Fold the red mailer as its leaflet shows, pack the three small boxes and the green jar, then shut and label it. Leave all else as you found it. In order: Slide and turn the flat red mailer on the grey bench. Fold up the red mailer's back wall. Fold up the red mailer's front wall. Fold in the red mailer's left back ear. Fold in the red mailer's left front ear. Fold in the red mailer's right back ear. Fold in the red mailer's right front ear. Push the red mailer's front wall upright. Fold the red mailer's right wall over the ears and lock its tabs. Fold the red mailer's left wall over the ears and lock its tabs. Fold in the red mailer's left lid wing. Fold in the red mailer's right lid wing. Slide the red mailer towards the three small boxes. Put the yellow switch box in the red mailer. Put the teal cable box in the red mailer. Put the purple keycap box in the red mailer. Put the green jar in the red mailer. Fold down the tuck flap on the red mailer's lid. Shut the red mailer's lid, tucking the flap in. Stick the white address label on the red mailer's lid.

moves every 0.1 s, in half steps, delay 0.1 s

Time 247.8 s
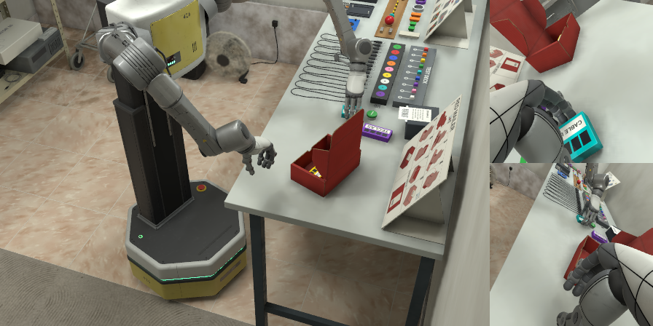C541 R496810601500600500566500575032t515527634i524574636m506575635r489575631e425694573 L588844715500600500520500598064t512490634i525410636m507410636r489408631e555732783

Li500504500m500505500r500505500
Lt501497500i500505500m500505500r500505500
Lt501496500i500505500m500506500r500505500
Li500505500m500506500r500505500
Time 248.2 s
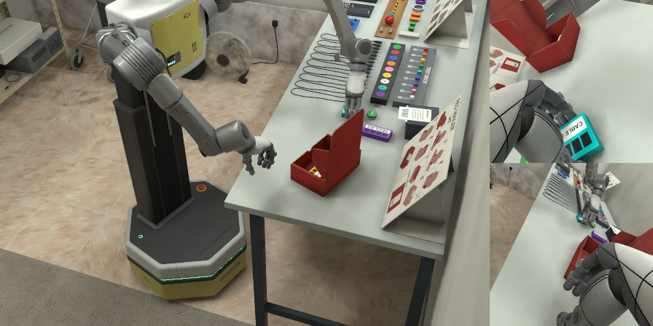C541 R496810601500600500566500575032t515527634i524574636m506575635r489575631e425694573 L588844715500600500520500598054t513486634i525416636m506416636r489414632e555732783

Lt500501500i500506500m500506500r500505500
Lt500498500i500501500m500501500r500506500
Lt501492499i500502499m500501499r500506500
Lt501486499i500503499m500501499r500504500
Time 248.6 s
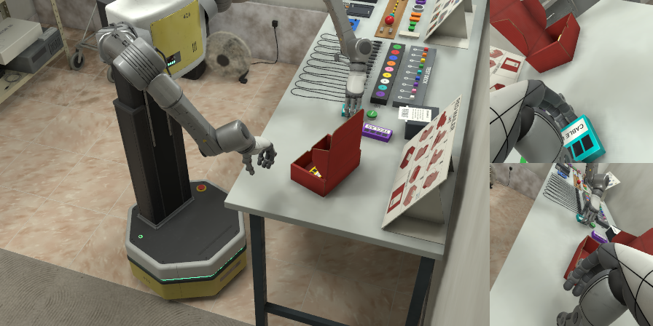C541 R496810601500600500566500575032t515527634i524574636m506575635r489575631e425694573 L588844715500600500520500598053t512487634i525418635m506417636r489419632e555732783

Lt501486499i499505499m500502499r500502499
Lt501486498i499506499m500504499r500503499
Lt501487498
Lt501487498r500502500
Lt501488499
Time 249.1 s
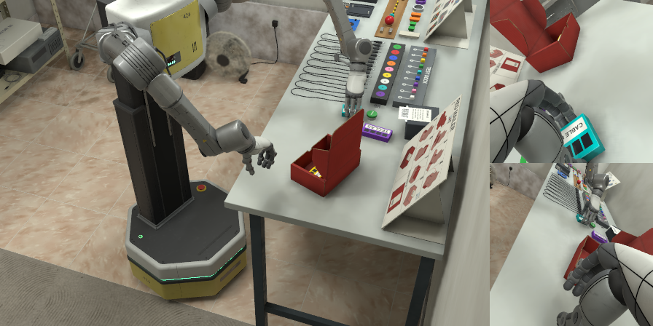C541 R496810601500600500566500575032t515527634i524574636m506575635r489575631e425694573 L588844715500600500520500598051t513485634i525418635m506418635r489418631e555732783

Lt501488499
L498482499t501488499r500503499
L498454499t501487499
L493432501t500487499
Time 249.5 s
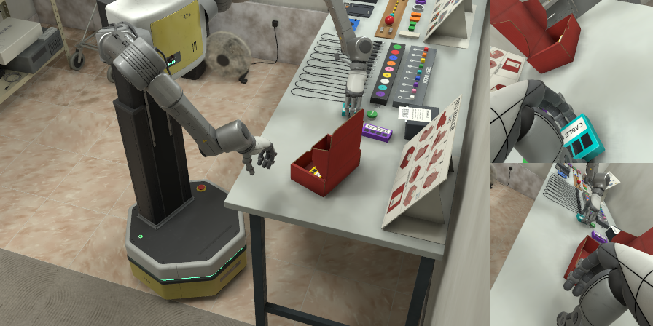C541 R496810601500600500566500575032t515527634i524574636m506575635r489575631e425694573 L588838715500600500520500598051t513485634i524418635m506418635r488418631e554729784

L484422502t500487499r500502500
L477428504t500487499
L474440505t500487499
L477456504t500487499
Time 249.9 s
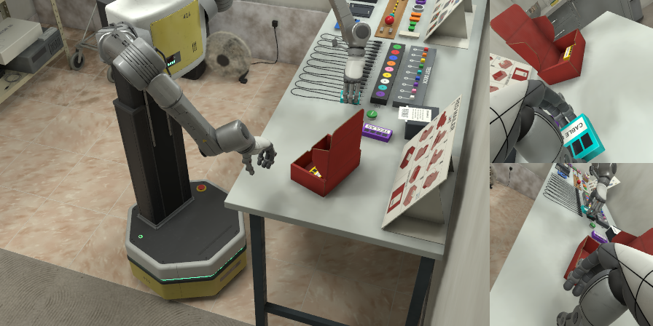C541 R496810601500600500566500575032t515527634i524574636m506575635r489575631e425694573 L584825716501600500520500598051t513485634i524418635m506418635r488418631e550718790

L480472501502496501500t500487499
L481482494502490501500t500487499
L481484488499486502500t500487498
L482486482499482502500t500487498
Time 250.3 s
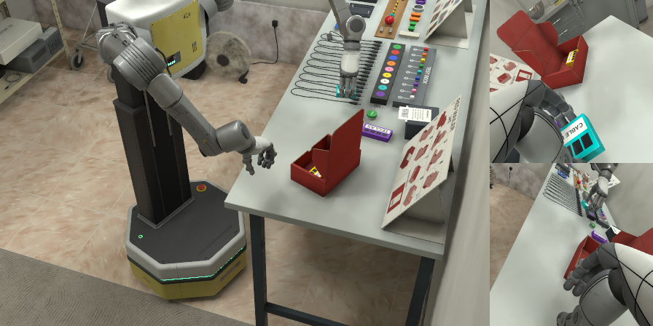C541 R496810601500600500566500575032t515527634i524574636m506575635r489575631e425694573 L580820715500600500514500599051t513485634i524418635m506418635r488418631e548714793

L479488476500478500500t500487498
L479488472500474500500t500488499i500506500
L479488468498470499500t500488499
L479490461498468499500t500488499
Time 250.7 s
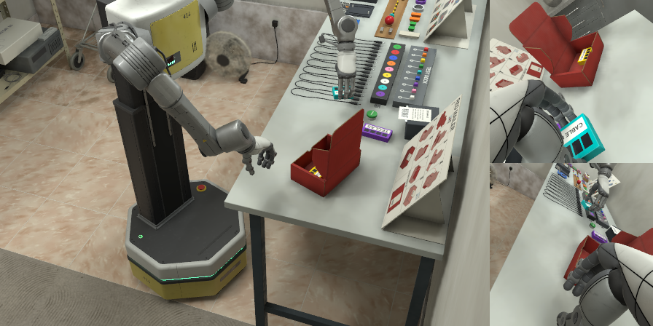C541 R496810601500600500566500575032t515527634i524574636m506575635r489575631e425694573 L576818708500600500491500600051t513485634i525418636m506418635r488418632e547712793

L476492458500466500500t500487498
L478492454500466500500t500487498
L477492452500466500500t500487498
L477492452501466498500t500488499e520490456
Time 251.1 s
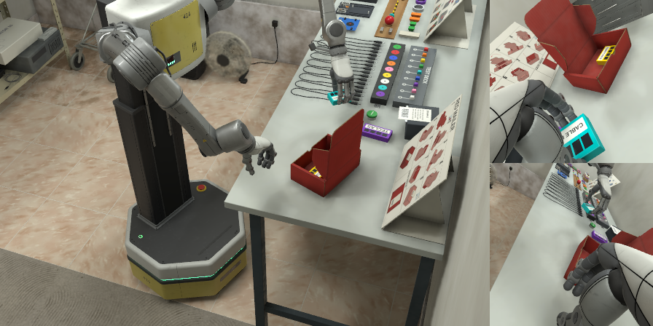C541 R496810601500600500566500575032t515527634i524574636m506575635r489575631e425694573 L572817699499600500468500595051t513485634i525418636m506418635r488418632e550708786

L476492449501466498500t500488499e520502456
L474494448500468500500t500488499e521514459
L474496446500472500500t500487499e523524460
L474496446501476498500t500487499e524530458
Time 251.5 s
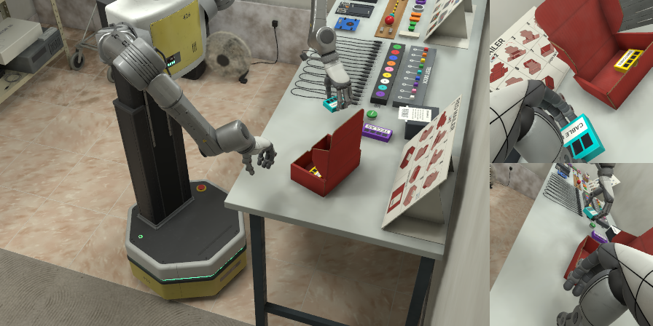C541 R496810601500600500566500575032t515527634i524574636m506575635r489575631e425694573 L567816687499600500446499584051t513485634i525418636m506418635r488418632e554710778

L473496446499478497500t499487499e523534455
L471498443498482499500t499488499e522530451
L471500438500486500500t499488499e523522434
L470500431501488498500t499487498
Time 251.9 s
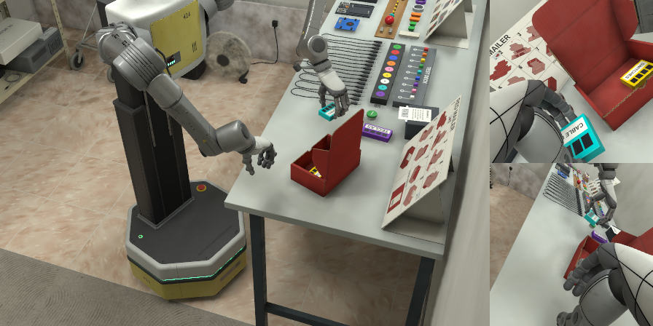C541 R496810601500600500566500575032t515527634i524574636m506575635r489575631e425694573 L561817673499600500433499575051t513485634i525418636m506418635r488418632e559716767

L468500424501488498500t499487498
L467502417500488500500t499487499
L465504412498490499500t499488499e510518396
L464504409499492497500t499488499e502518389
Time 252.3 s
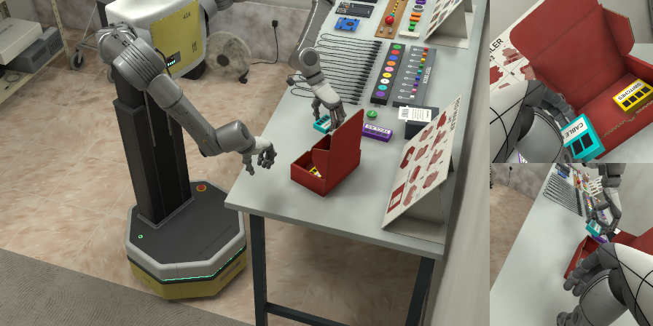C541 R496810601500600500566500575032t515527634i524574636m506575635r489575631e425694573 L554818654499600500427499569051t513485634i525418636m506418635r488418632e562720746

L464504408501494498500t499487499e496516388
L471502428500496500500t499487499e494512415
L484500465t499487499e494510456
Lt499487498e499506491
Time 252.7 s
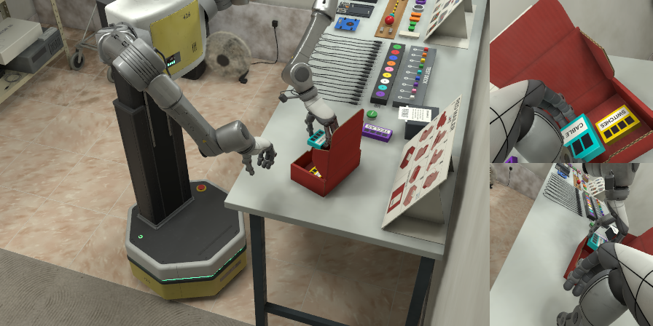C541 R496810601500600500566500575032t515527634i524574636m506575635r489575631e425694573 L549819641500600501425499567051t513485634i525418636m507418635r488418632e562722729

L500498506498500499500t499487498
Lt499487498r501503499
Lt499488499
L498498499t499488499
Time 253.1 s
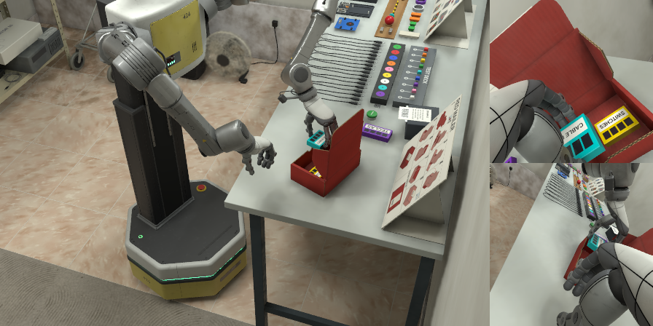C541 R496810601500600500566500575032t515527634i524574636m506575635r489575631e425694573 L550819642500600500425500567051t513485634i525418636m507418635r489418631e562723730

L502502496t499488499r500502500
L521518485t499487499
L538542475500502500500t499487498
L539570488t499487498e501548483
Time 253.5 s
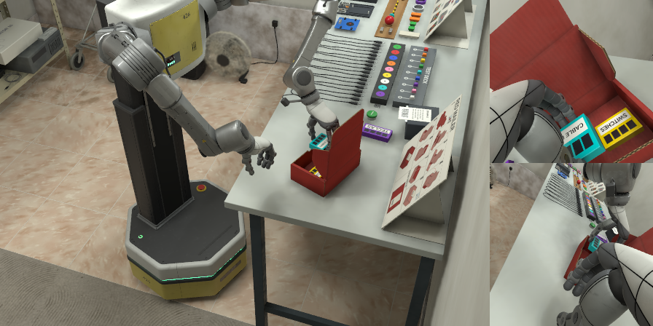C541 R496810601500600500566500575032t515527634i524574636m506575635r489575631e425694573 L555826638500600501426499567051t513485634i525418636m507418635r489418631e562726727

L530588506t499487498e499562493
L515576511t499488499e498562495
L503554508t499488499
L498532504t499488499
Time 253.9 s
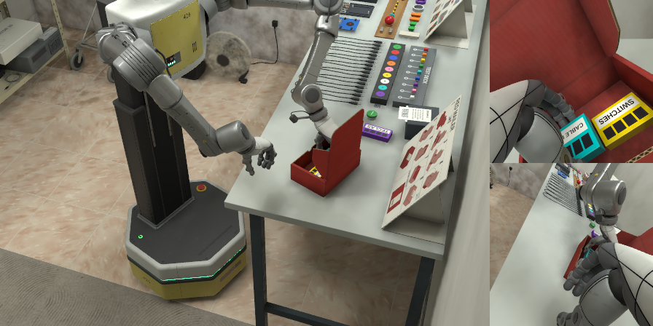C541 R496810601500600500566500575032t515527634i524574636m506575635r489575631e425694573 L558841640500600501426499567051t513485634i525418636m507418635r489418631e561737726

L497520503t499487499m500503500
L497508501t499487499
Lt499487499
Lt499488498
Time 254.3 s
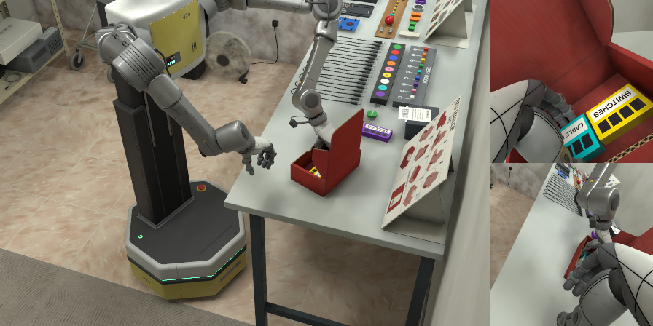C541 R496810601500600500566500575032t515527634i524574636m506575635r489575631e425694573 L558843639500600500426500567051t513485634i525418636m507417636r489418631e561740726

Lt499488498
Lt499488498
Lt499488499
Lt499488499
L499498502t499488499
Lt499487499
Lt499487499
Lt499488498
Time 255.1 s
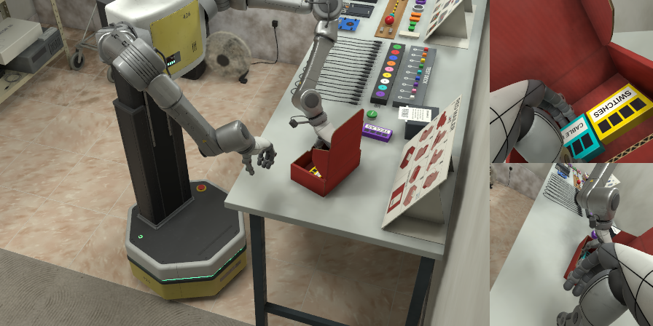C541 R496810601500600500566500575032t515527634i524574636m506575635r489575631e425694573 L558843640500600500426500567051t513485634i525418636m507417636r489418631e561740726

Lt499488498
Lt499494499i500503499m500502499r500501500
Lt500500501i500500501m500501500r500501500
Li500499500m500499500r500499500
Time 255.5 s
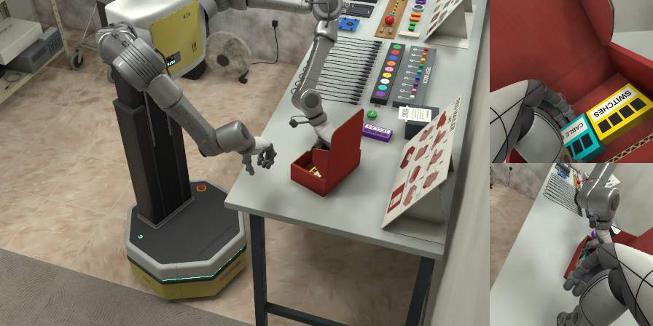C541 R496810601500600500566500575032t515527634i524574636m506575635r489575631e425694573 L558843640500600500426500567054t512487634i525417636m507417636r489418632e561740726

Lt500500501i500499500
Lt500500499i500499500m500498500r500498500
Lt500501499i500498500m500498500r500498500
Lt499504499i500495500m500495500r500495500
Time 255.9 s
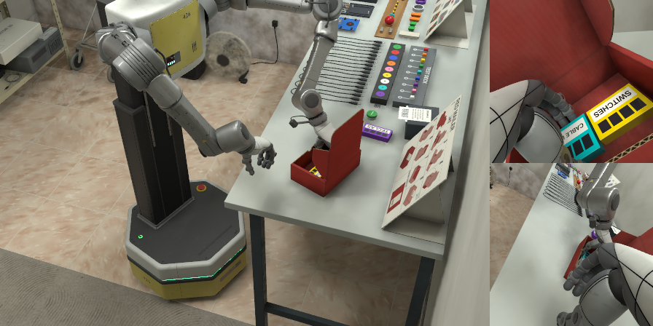C541 R496810601500600500566500575032t515527634i524574636m506575635r489575631e425694573 L558843640500600500426500567056t512488634i525415636m507415636r489415632e561740726

Lt499505500i500493500m500493500r500493500
Lt500503500r500494500
Lt500499500
Li500499499m500499499
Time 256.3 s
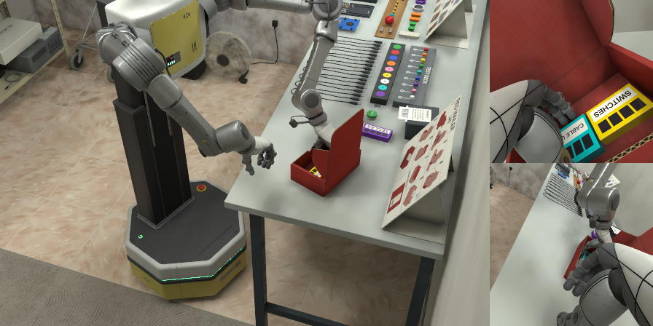C541 R496810601500600500566500575032t515527634i524574636m506575635r489575631e425694573 L558843640500600500426500567065t512490634i525409636m507409635r489409632e561740726

hold
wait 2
L499476502
L497452501
L493440497e502454494
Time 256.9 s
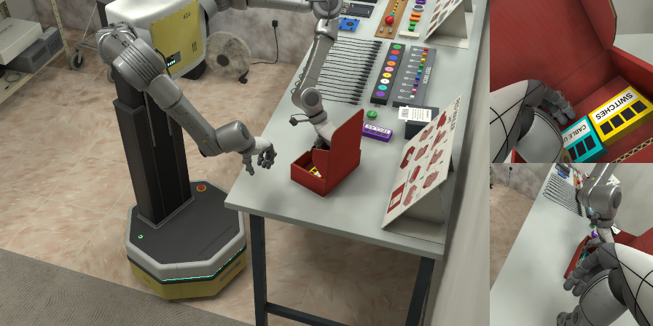C541 R496810601500600500566500575032t515527634i524574636m506575635r489575631e425694573 L558838640500600500426500567065t512489634i525409635m507408635r489409632e562737727

L488440493e502452490
L482442491e499458491
L477446493e497462490
L468456509
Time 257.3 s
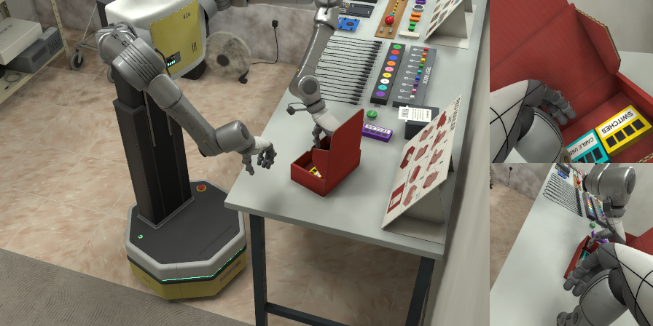C541 R496810601500600500566500575032t515527634i524574636m506575635r489575631e425694573 L554824638500600500426500567065t512489634i525409635m507408635r489409632e561727726

L463464526
L468470541
L475476550
L490486552e505484541
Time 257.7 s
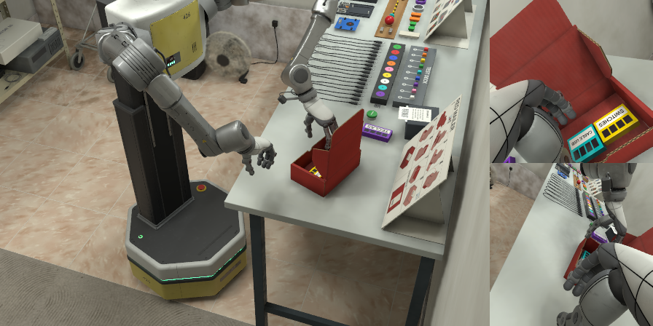C541 R496810601500600500566500575032t515527634i524574636m506575635r489575631e425694573 L548819647500600500426500567065t512489634i525409635m507408635r489409632e562723733

L506492554e502488544
L517494559e503488557
L522496567e500494569
L528496574e496494578
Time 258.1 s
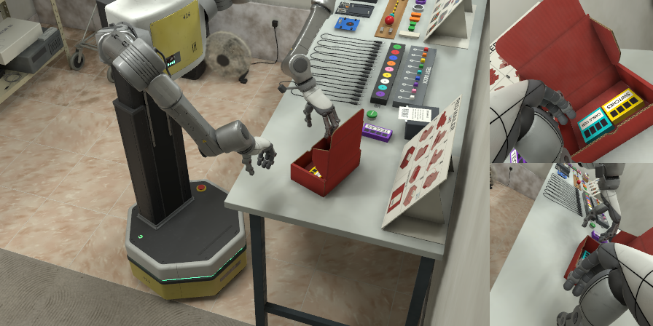C541 R496810601500600500566500575032t515527634i524574636m506575635r489575631e425694573 L551818658500600500426500567065t512489634i525409635m507408635r489409632e562721746

L536498580e492488583
L546498584e487484590
L550498583e481488588
L532498554e487490553
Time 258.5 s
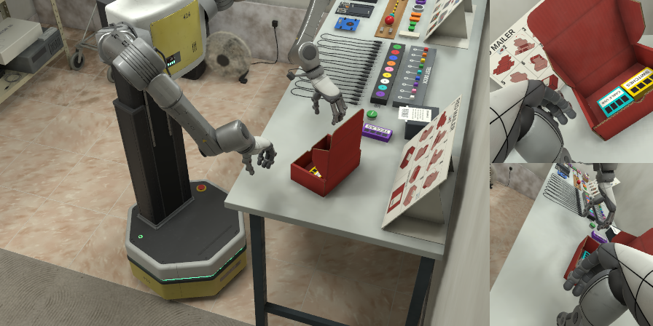C541 R496810601500600500566500575032t515527634i524574636m506575635r489575631e425694573 L562818678500600500426500567065t512489634i525409635m507408635r489409632e559718766

L508498516
L499498497
hold
hold
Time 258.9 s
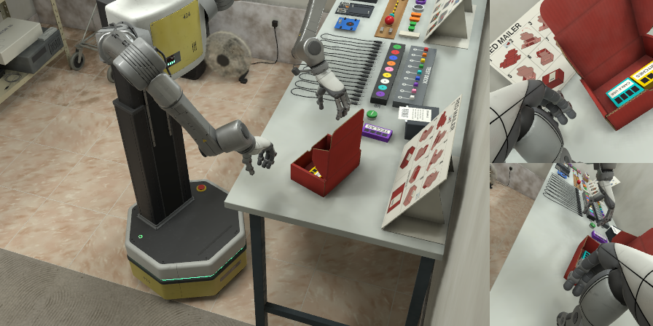C541 R496810601500600500566500575032t515527634i524574636m506575635r489575631e425694573 L563818678500600500426500567065t512489634i525409635m507408635r489409632e559717768

hold
hold
L496498500
hold
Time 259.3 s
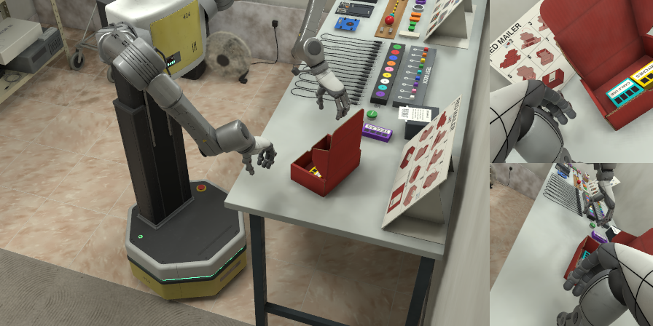C541 R496810601500600500566500575032t515527634i524574636m506575635r489575631e425694573 L563817679500600500426500567065t512489634i525409635m507408635r489409632e559717768

hold
hold
hold
B500504499
B501515498
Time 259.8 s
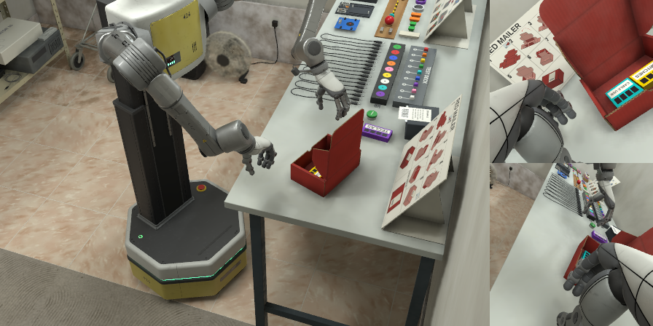C541 R496810601500600500566500575032t515527634i524574636m506575635r489575631e425694574 L562817678500600500426500567065t512489634i525409635m507408635r489409632e559717769

B501526497
B501529496
B501520497
hold
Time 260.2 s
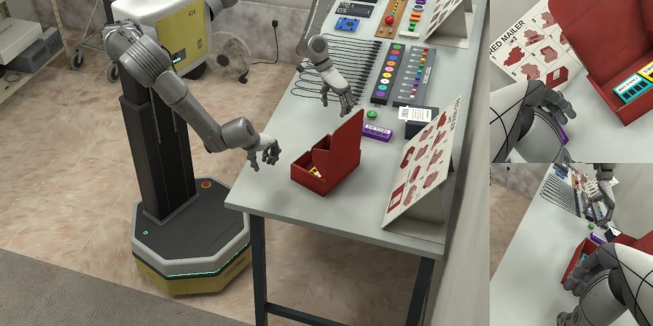C541 R504810609500600500567500574032t515527634i524574636m506575635r489575631e431694581 L571818686499600500427500568065t512489634i525409635m507408635r489409632e567717775

hold
hold
hold
hold
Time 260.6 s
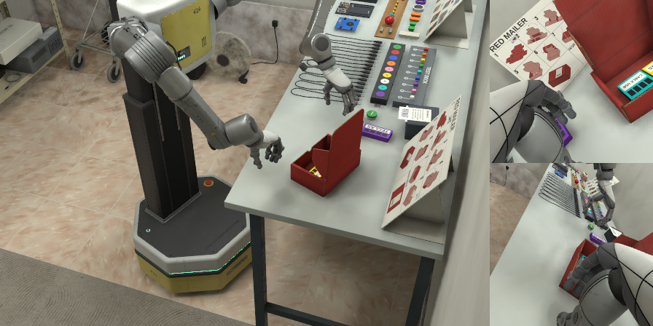C541 R501810607500600501567499574032t515527634i524574636m506575635r489575631e431694581 L569817683500600501427500568065t512489634i525409635m507408635r489409632e567717774

hold
hold
hold
hold
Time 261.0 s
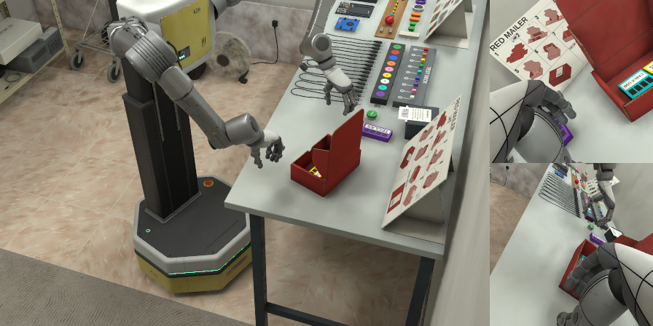C541 R503810609500600500567500574032t515527634i524574636m506575635r489575631e431694581 L570818685500600500427500568065t512489634i525409635m507408635r489409632e567717775

L510498496500514500500t500502500i500499500m500499500r500498500
L530502495500530500500t499505500i500495500m500495500r500494500
L538502496500534500500t499507500i500493500m500493500r500492500
L536502497500534500500
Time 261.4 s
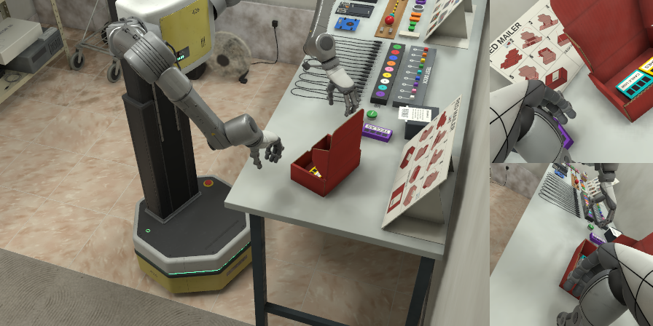C541 R502810608500600500567500574032t515527634i524574636m506575635r489575631e431694581 L575818684500600501440499580073t511493634i525404635m507404635r489403632e566716776

L534502497498534499500
L533500494498534499500
L535500495500534500500
L535500495500534500500
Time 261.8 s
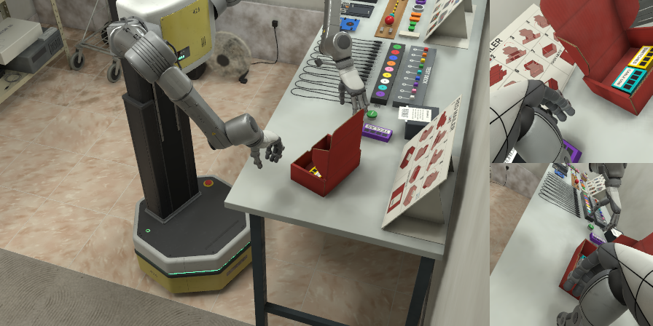C541 R502810608500600500567500574032t515527634i524574636m506575635r489575631e431694581 L583819683500600501463499593078t511496634i525402635m507402635r489401632e566714775

L535500495498534499500
L533500494498534499500
L533500494500534500500
L533502494500534500500
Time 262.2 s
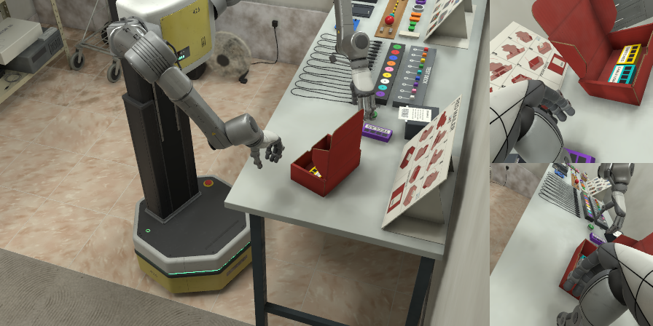C541 R502810608500600500567500574032t515527634i524574636m506575635r489575631e431694581 L591820681500600500489500599078t511496634i525402635m507401635r489401632e567712768

L535500493500532500500
L535500493501532498500e509516456
R497498501 L533500494501534498500e510528461
L532502496500534500500e510536461
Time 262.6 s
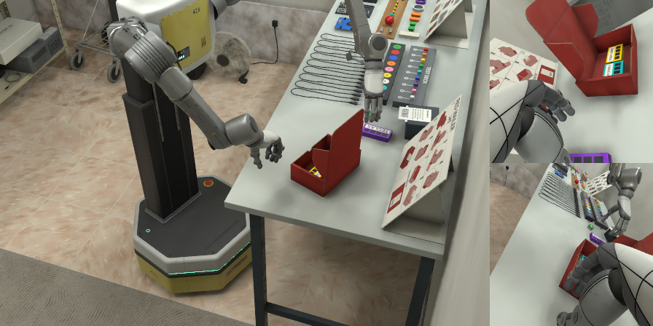C541 R502810608500600500567500574032t515527634i524574636m506575635r489575631e431694581 L599820680500600500515500599078t511496634i525402635m507401635r489401632e569714760

L535502495500534500500e509544463
L535502495500534500500e509550458
L533502494500534500500e506556459
L528500494500530500500e504554458
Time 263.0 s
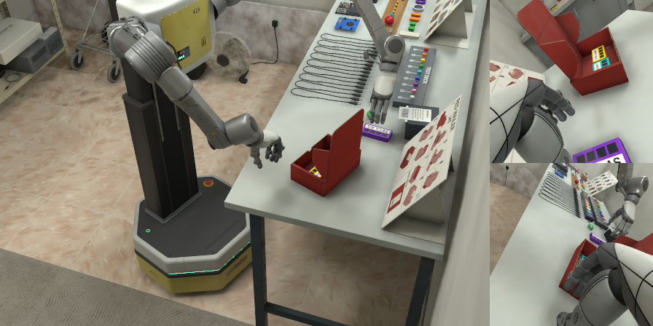C541 R502810608500600500567500574032t515527634i524574636m506575635r489575631e431694581 L607821679500600500538500593079t511496634i525402635m507401635r489401632e571724753

L516500498500518500500e502538468
L503498499
hold
hold
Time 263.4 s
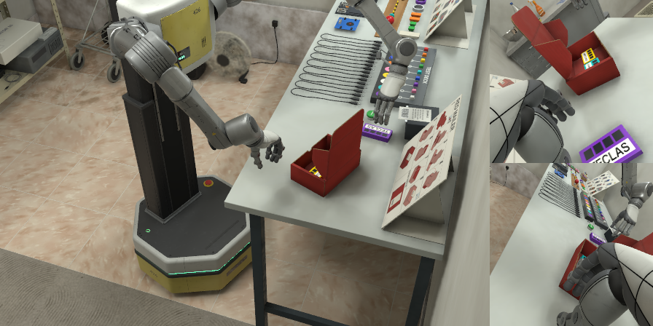C541 R503810608500600500567500574032t515527634i524574636m506575635r489575631e431694581 L610821678500600499548501588079t511496634i525402635m507401635r489401632e571727750

L482526517t500498500i500503500m500502500r500501500e501524513
L470556531503500499500t501495500i500505500m500505500r500504500e501538524
L479568524
L493562508t500495500i499504500m500501500r500505500
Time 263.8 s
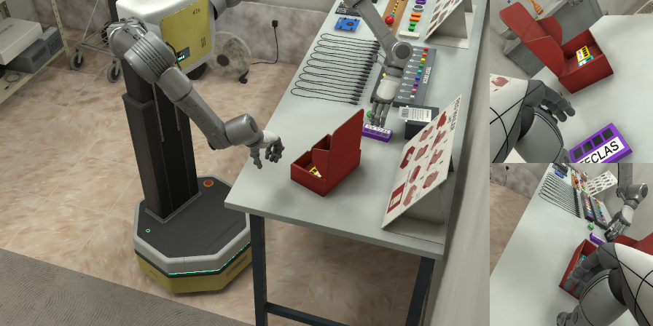C541 R502810608500600500567500574032t515527634i524574636m506575635r489575631e431694581 L607829682500600501548499588072t511493634i525405635m507405635r489403632e571733754

L496556500t501486500i499509500m500504500
L496544498t500498500i500502500m500501500
L496532500t500502500i500498500
L495522502
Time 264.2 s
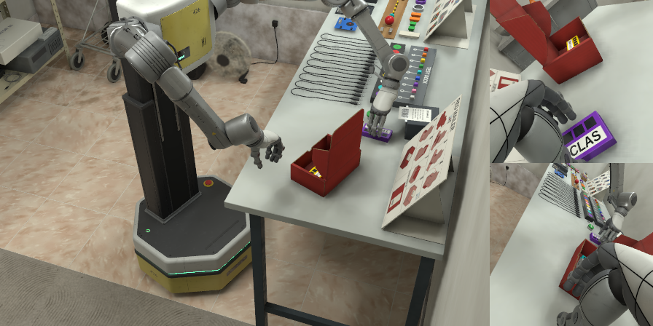C541 R503810608500600500567500574032t515527634i524574636m506575635r489575631e431694581 L606842682500600501548499588063t512487634i525410635m507407635r489406632e570742751

L497510501
hold
Lt500501500
hold
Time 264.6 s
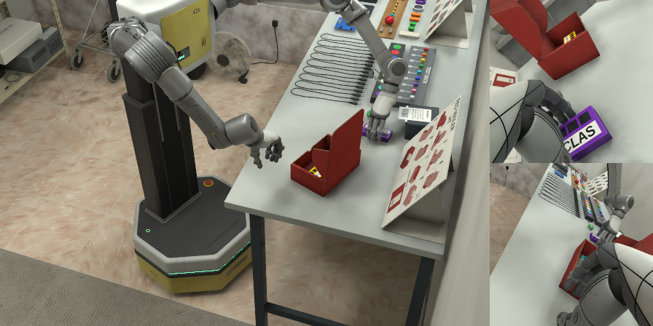C541 R502810608500600500567500574032t515527634i524574636m506575635r489575631e431694581 L606844682500600501548499588068t512491634i525407635m507407635r489407632e570743751

Lt500498500i500502500m500502500r500501500
Lt501495500i500506500m500505500r500505500
hold
Lt501496500i500505500m500505500r500505500
Lt501496500i500505500m500505500r500505500
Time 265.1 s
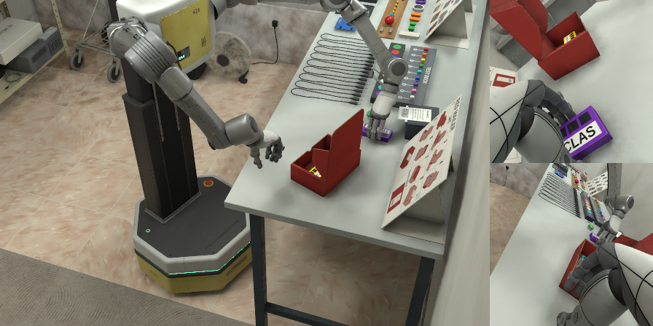C541 R502810608500600500567500574032t515527634i524574636m506575635r489575631e431694581 L606844682500600501548499588057t513486634i525413635m507413635r489412632e570743751

Lt501496500i500505500m500505500r500505500
Lt501496500i500505500m500505500r500505500
Lt501496500i500505500m500505500r500505500
Lt500501500i500499500m500505500r500505500
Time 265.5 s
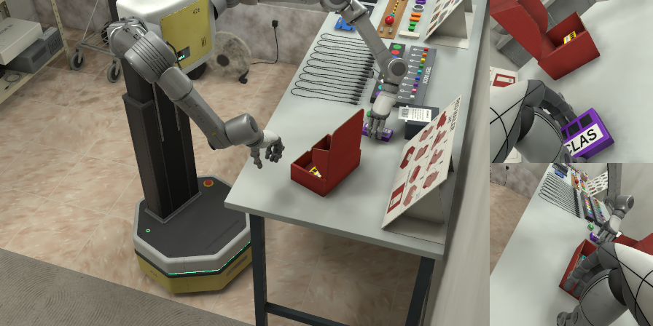C541 R502810608500600500567500574032t515527634i524574636m506575635r489575631e431694581 L606844682500600501548499588050t513483634i525418635m507417635r489417632e570743751

Lt500496500i500501500m500499500
Lt501491499i500502500m500499500r500501500
Lt501486498i500506499m500500499r500501500
Lt501488498m500502499r500503499
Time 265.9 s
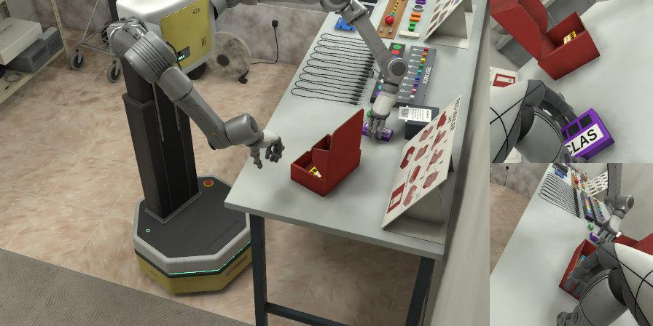C541 R502810608500600500567500574032t515527634i524574636m506575635r489575631e431694581 L606844682500600501548499588048t513482634i525418635m507417635r489418632e570743751

Lt501489499i500508499m500505499
Lt500489499
Lt500489499
Lt501488499m500503500
L496492500t501487498i499506499
L497468501t501487498
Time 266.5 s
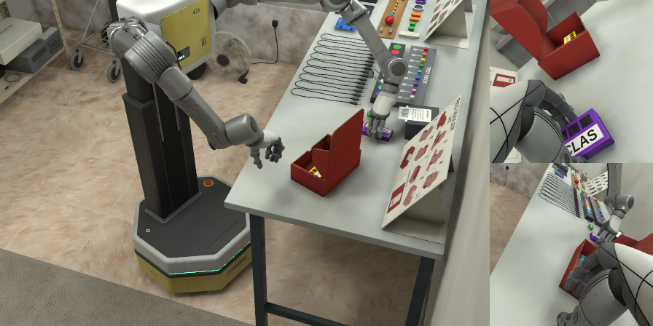C541 R502810608500600500567500574032t515527634i524574636m506575635r489575631e431694581 L606843682500600501548499588047t513483634i525419635m507419635r489419631e570743751

L497442501t501487498
L491426505t501488498
L484424508t500488498
L478432511t500488498
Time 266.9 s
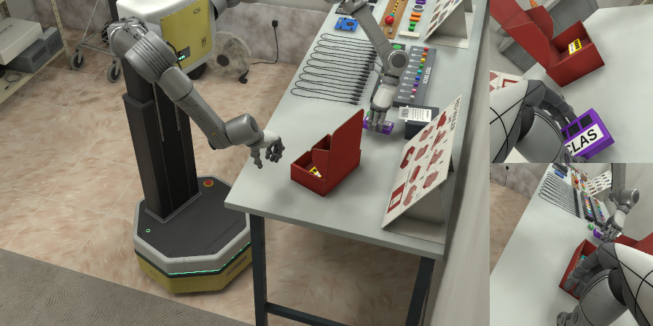C541 R503810608500600500567500574032t515527634i524574636m506575635r489575631e431694581 L605832683501600500548499588047t513482634i525419635m507418635r489419631e571731756

L474446511t500488498
L471464508499496502500t500488498
L472480506499494502500t500488498
L470486505499490502500t500488498
